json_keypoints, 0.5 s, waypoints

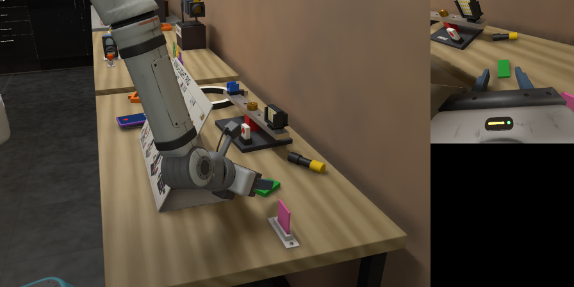R 593 -342 761, 82 27 -50, 31 -95 0, 57. Base. Camera 150 -961 1220, 44 78 -44, 87 -50 -2
{"arm": {"points": [494.4, -373.9, 821.4, 581.1, -304.9, 761.3, 605.1, -378.5, 761.2]}, "base": [0.0, 0.0, 0.000]}

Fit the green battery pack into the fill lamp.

{"arm": {"points": [509.9, -371.3, 795.5, 596.5, -302.2, 735.3, 620.6, -375.9, 735.2]}, "base": [0.4, 0.0, 0.000]}
